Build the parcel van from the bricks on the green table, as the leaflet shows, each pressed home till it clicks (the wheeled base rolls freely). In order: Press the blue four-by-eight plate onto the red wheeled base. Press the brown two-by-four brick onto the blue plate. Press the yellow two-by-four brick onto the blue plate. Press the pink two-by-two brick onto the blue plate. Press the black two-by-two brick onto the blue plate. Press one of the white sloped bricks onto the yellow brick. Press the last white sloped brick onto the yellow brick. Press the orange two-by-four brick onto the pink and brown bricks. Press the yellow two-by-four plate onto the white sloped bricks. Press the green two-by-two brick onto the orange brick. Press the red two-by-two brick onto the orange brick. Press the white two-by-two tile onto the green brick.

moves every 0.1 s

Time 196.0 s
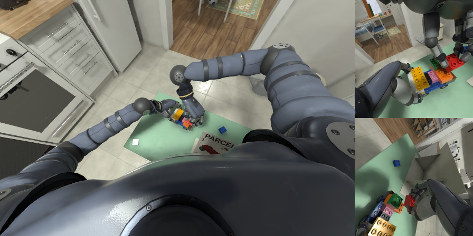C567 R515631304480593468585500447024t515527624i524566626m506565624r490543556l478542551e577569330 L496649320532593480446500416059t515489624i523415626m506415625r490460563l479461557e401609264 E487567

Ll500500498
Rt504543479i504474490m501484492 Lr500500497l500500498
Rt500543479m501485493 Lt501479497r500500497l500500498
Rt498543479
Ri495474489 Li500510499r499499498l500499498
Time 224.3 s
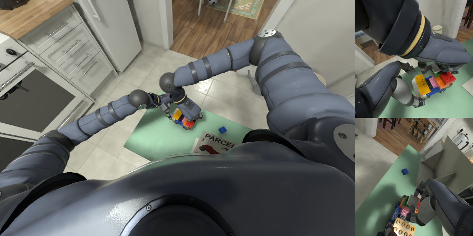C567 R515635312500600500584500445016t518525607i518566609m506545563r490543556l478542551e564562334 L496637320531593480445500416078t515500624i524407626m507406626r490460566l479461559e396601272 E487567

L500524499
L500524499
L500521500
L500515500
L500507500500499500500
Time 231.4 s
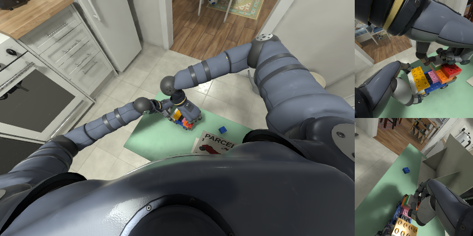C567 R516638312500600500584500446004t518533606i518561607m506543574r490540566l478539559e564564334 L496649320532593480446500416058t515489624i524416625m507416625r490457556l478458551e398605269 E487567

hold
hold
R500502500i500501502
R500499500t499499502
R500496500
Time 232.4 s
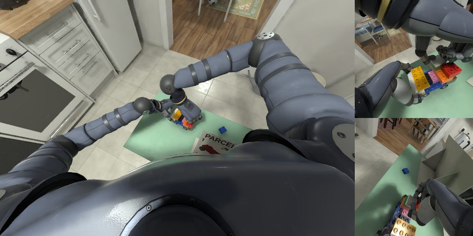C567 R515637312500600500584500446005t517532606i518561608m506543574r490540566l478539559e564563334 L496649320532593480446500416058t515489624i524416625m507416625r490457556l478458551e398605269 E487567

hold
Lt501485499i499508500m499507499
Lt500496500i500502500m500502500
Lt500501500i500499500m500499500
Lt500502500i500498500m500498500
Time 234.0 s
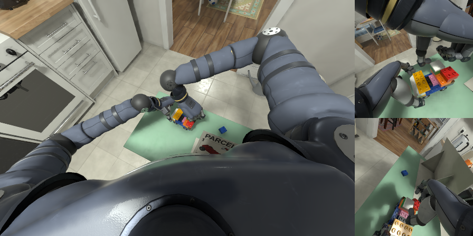C567 R517630312499600501584502446032t515516613i515583617m506543574r490540566l478539559e567560334 L496641320532593480446500416079t515501624i524406626m507406625r490460566l478461559e397603271 E487567

R525477517508500506500t501485512e537476494 L487464502506499501500
R535485524511500507500t501491505i501504502e548478488 L474471503511499503500
R540492526513500508500t500497501i500503501 L466485504515498504500
R539496526513500508500 L461499505518498504500
R535499523511500507500 L459506506518498504500
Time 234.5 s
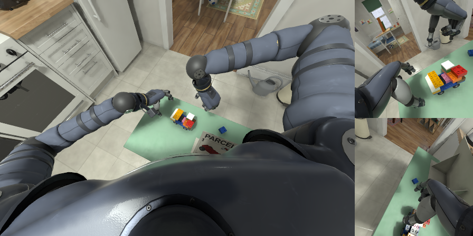C567 R534623325486597521583524449054t515500625i515594626m506543574r490540566l478539559e592550326 L482629323527596502448517416080t515501624i524406626m507406625r490460566l478461559e385596264 E487567

R530501520510500506500 L460509506518497504500
R522502515508500504500 L463510505517498503500
R514502510505500502500 L468510504515498503500
R507501505502500501500 L476509504511498503500
L484507503507499502500
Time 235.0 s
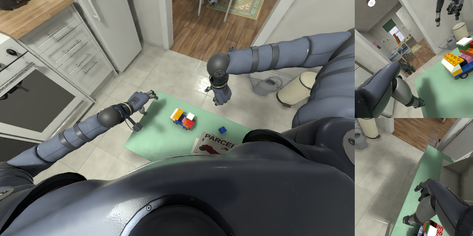C567 R545623333479592533581535452054t515500624i515594626m506543574r490540566l478539559e606549317 L463634327521593530450537422080t515501624i524406626m507406625r490460566l478461559e376594246 E487567

L492504501
hold
hold
hold
hold
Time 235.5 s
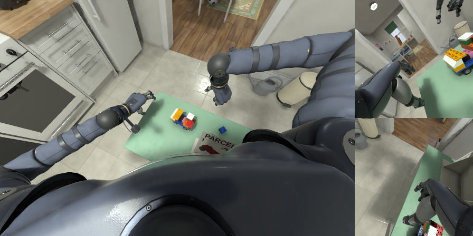C567 R545623333479592533580535452054t515500624i515594626m506543574r490540566l478539559e606549317 L461635327520592533449539423080t515501624i524406626m507406625r490460566l478461559e375594244 E487567

hold
hold
hold
hold
hold
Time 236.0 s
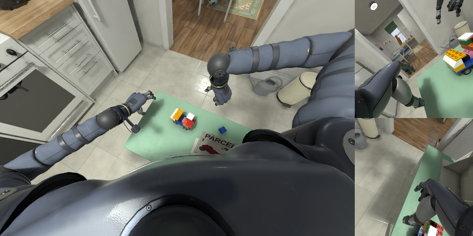C567 R545623333479592533580535452054t515500624i515594626m506543574r490540566l478539559e606549317 L461635327520592533449539423080t515501624i524406626m507406625r490460566l478461559e376594244 E487567

done
